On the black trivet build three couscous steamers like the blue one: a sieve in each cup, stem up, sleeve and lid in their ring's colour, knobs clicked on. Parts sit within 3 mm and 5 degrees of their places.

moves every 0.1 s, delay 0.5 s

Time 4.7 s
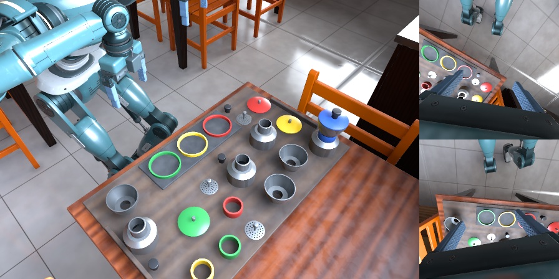C549 R446637405500600500543500590110e387594359 L488616470501600500543500590110e488574545

hold
B504500497
B514500489
B527500478
B540499468
B550498460
B557497454
B561497451
B562498450
B559498452
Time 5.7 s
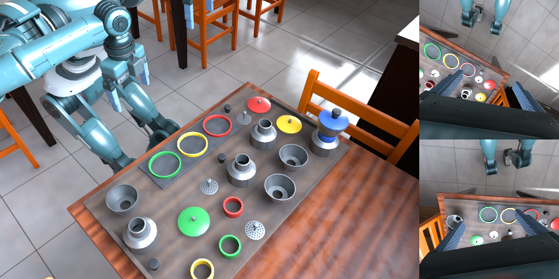C549 R449637399500600500547500588110e388594357 L494616462501600500547500588110e495574539

B553498457
B545498464
B534499473
B521499483
hold
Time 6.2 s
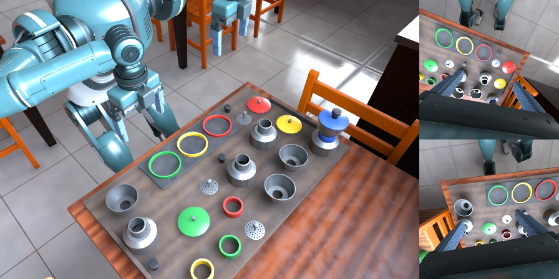C549 R460637372500600500562500578110e392594342 L515616427500600500562500579110e528574504

hold
hold
hold
hold
hold
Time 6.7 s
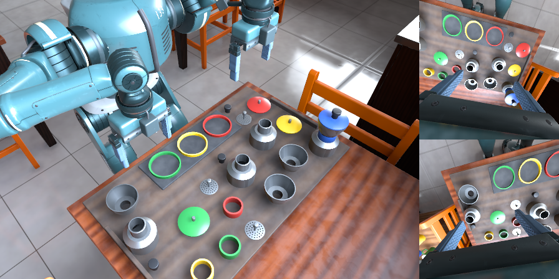C549 R464637355500600500570500571110e393594332 L524617404500600500570499572110e548574476

R500501499500500500460 L500501500500500500460
R499505495500501500460 L503506501500500500460
R497509489500503500460 L506514502500500500460
R495516481500505500462 L509523503500500500463
R494522474500506500500 L512531504
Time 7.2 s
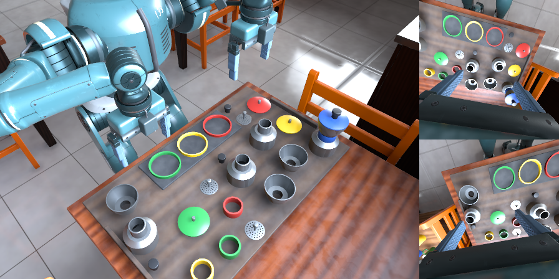C549 R463637356500600500570500571110e393594332 L523616405501600500569500572110e548574476

R492528467500507500500 L516540505
R491531463500508500500 L518545506e510520511
R491533463500509500500 L518546507e509520510
R492533465499509499500 L518546507e508520509
R493531471499508500500 L518547506
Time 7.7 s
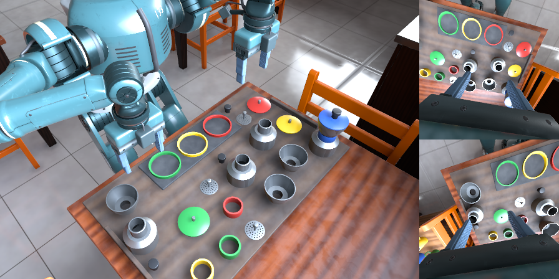C549 R462642350500600500574500567075e390596331 L526624405501600500569500572074e550577477

R495528478500506500500 L517546505
R497521488500504500500 L513540504
R499515495 L510533504
R500509499 L506523502
R500504500 L503516501
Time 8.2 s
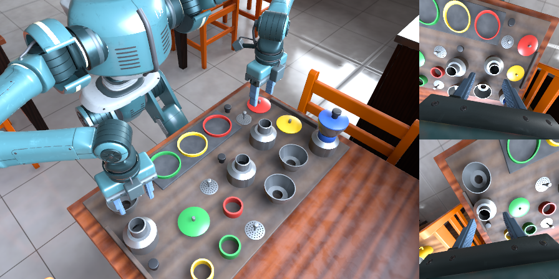C549 R457660331500600500583500555059e382605332 L536648409501600500570499572060e555588482

R500502500 L500509500
L500504500
R500500500
hold
hold
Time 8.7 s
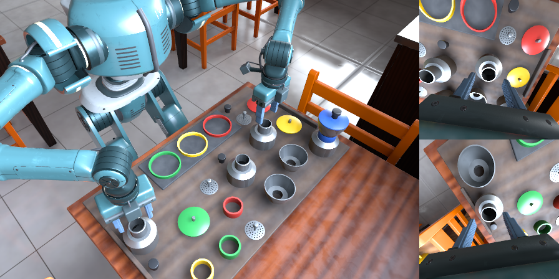C549 R456668326500600500586500551059e381609332 L542667411501600500570499572060e558598484

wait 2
L500506499
L500511498
L500515499e500502495
L500515500
L500514500
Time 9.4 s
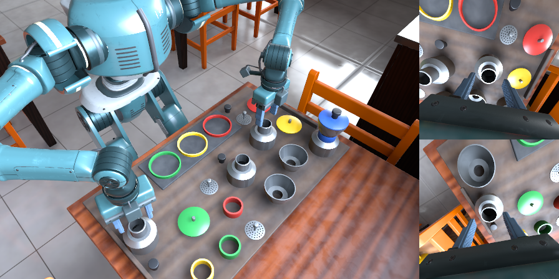C549 R456669326500600500586500551059e381609332 L542668411501600500570499572060e558599484

L500512500
L500508500
L500505500
hold
hold
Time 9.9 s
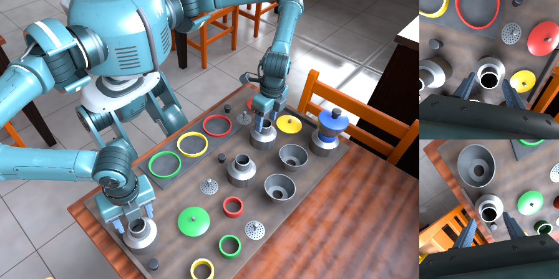C549 R456669326500600500586500551059e381609332 L542675410501600500570499572060e558600482

L500500500501499500460
L500500500501499500460
L500500500500500500460
L500500500500500500460
L500500500500500500490
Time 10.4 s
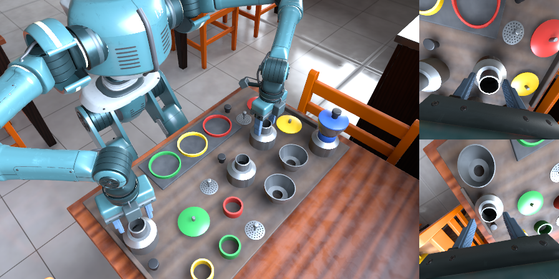C549 R456669326500600500586500551059e381609332 L542678410501600500570499572060e558602482

L500500500500500500490
L500500500500500500490
hold
hold
hold
hold
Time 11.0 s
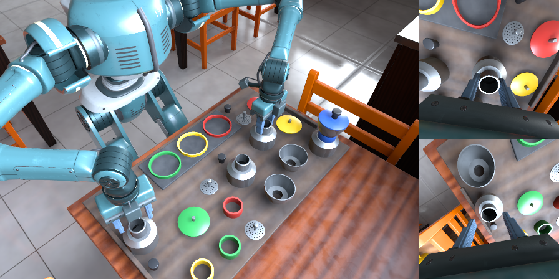C549 R456669326500600500586500551059e381609332 L542678410501600501569499572041e558602481

L500494500
L498488501
L490484504
L481484508
L470485511
L463485514
L458485517
L456487518e497487497
L458490516
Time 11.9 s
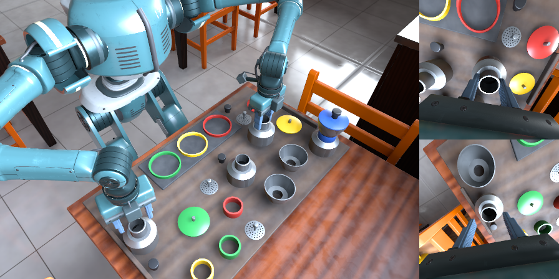C549 R456669326500600500586500551059e381609332 L539673411501600501569499572041e558601482

L462493515
L470497512
L477502509
L487507505
L495510502
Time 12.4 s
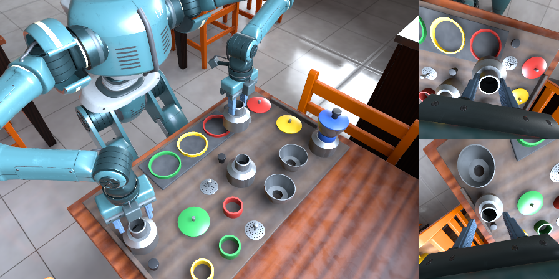C549 R456669326500600500586500551059e381609332 L518666420502600500569499572041e557595483

L499508500
L500504500
L500502500
hold
hold
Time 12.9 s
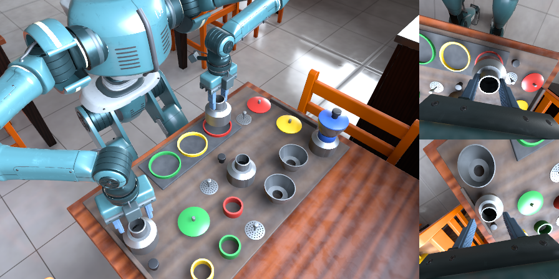C549 R456669326500600500586500551059e381609332 L506667424501600501569499572041e556594478

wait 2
R500505501 L500504500
R500511501 L500509500
R500515501 L500512500
R500516500 L500513500e500504496
R500514500 L500511500
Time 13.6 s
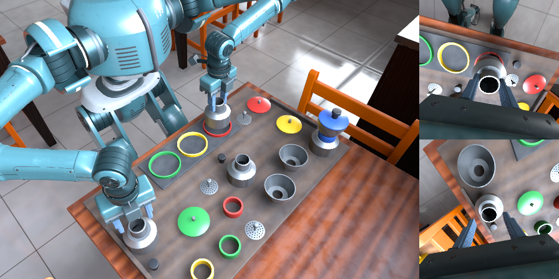C549 R456669326500600500586500551059e381609332 L506669424501600501569499572041e556595477

R500511500 L500508500
R500508500 L500506500
R500506500e501498500 L500504500
hold
hold
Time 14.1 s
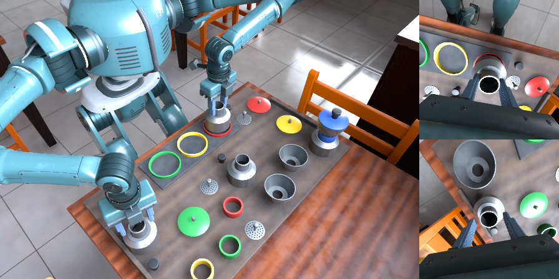C549 R456675327500600500586500551059e381610332 L506673425501600501569499572041e557597476

hold
R500500500500501500460 L500500500500500500514
R500500500500501500460
R500500500500500500460
R500500500500500500460
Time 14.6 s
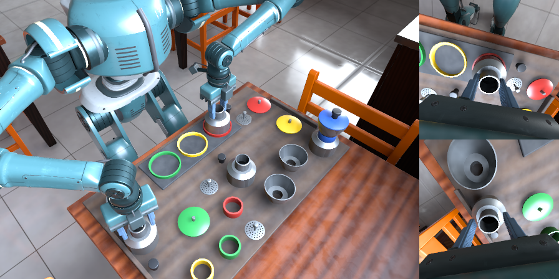C549 R456679327500600500586500551059e382611331 L506676424501600501569499572041e557599475

R500500500500500500490
R500500500500500500490
R500500500500500500490
hold
hold
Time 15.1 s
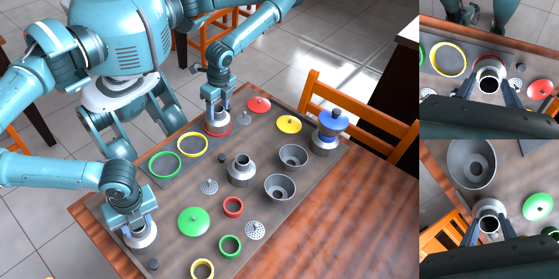C549 R456679327500600500586500551041e382611331 L506676424501600500569499572055e557599475

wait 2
R500493500 L500492500
R500484500 L500484500
R500473502 L501481497
R500466506 L503482491500500500505
R502465514 L507486480
R504470524 L511490469
R506478535 L515493458
R507486545 L517493451e492497472
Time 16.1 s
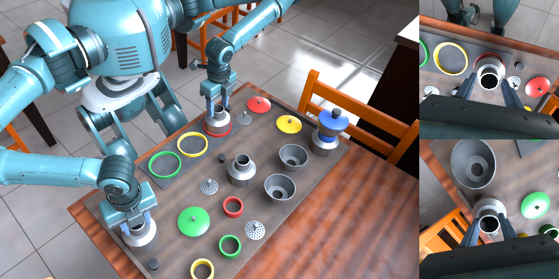C549 R456674327500600500586500551041e381610332 L506672424501600500569499572055e557597476

R508494551e517491497 L518495449e490498469
R508500552e522491497 L519496448499500499500
R508505552 L518498449
R508507552 L517500451
R508509551 L514503459
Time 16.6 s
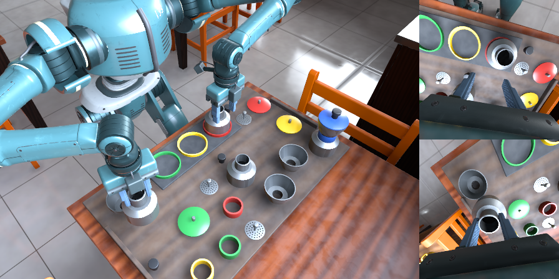C549 R458659339500600499586500550041e382605332 L511665409501600501569499572060e555594470

R507511548 L511507469
R506512541 L507511482
R505512530 L503512492
R503512518e520502503 L501509498
R501512508e509502501 L500505500
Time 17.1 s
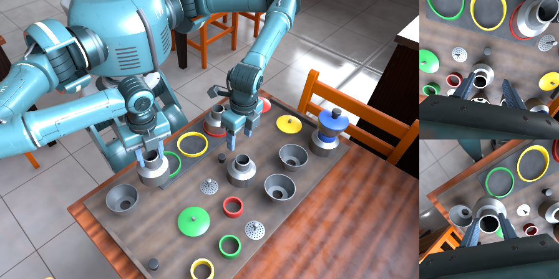C549 R462660367500600499586500550041e395602330 L520664382501600501569499572060e549596453

R501508502 L500502500
R500504500
hold
R500501500
hold
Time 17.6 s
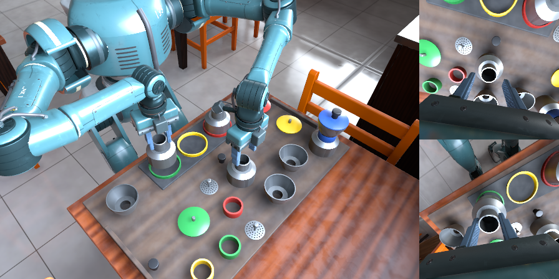C549 R465666384500600500586500551041e412603330 L522669375501600500569499572060e546600446

hold
hold
R501504500 L499505501
R502510500 L498510501
R501513500 L499514500
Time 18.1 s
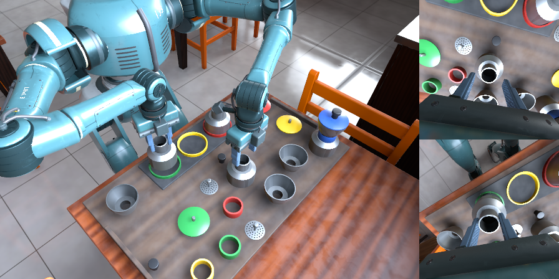C549 R465668384501600500586500551041e413603330 L522669375501600500569499572060e546600446

R501513500 L500515500
R500511500 L500514500
R500508500 L500510500
R500506500 L500507500
R500504500 L500505500
L500503500
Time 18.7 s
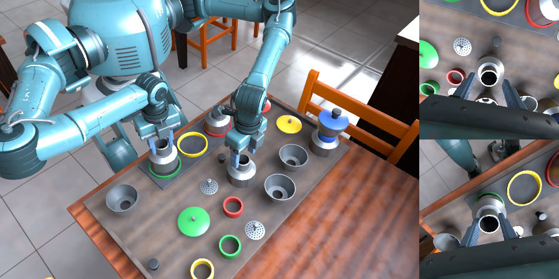C549 R466672384500600500586500551041e414606330 L522673375501600500569499572060e546602446

hold
hold
hold
R500501500500500500514 L500500500500501500460
L500500500500501500460
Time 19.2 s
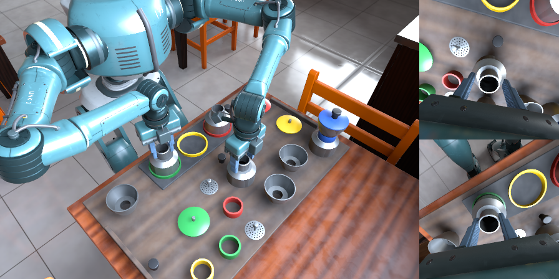C549 R466676385500600500586500551041e415608330 L522678375501600500569499572060e546605445

L500500500500500500460
L500499500500500500460
L500499500500500500460
hold
L500500500
hold
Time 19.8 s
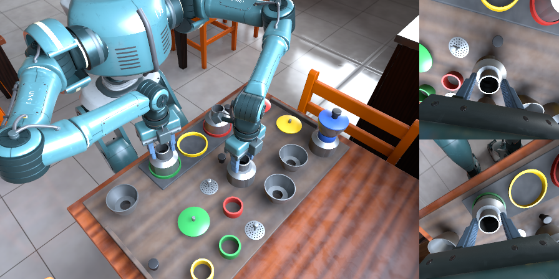C549 R466677385500600500586500551053e415608330 L522678375501600500570499572050e546605445

hold
R500493500
R500485499 L500499500
R501481497 L500493500
R502481493500501500519 L499486500
R506486483500502500500 L496478503
R511492471500503500500 L491473507e500481505
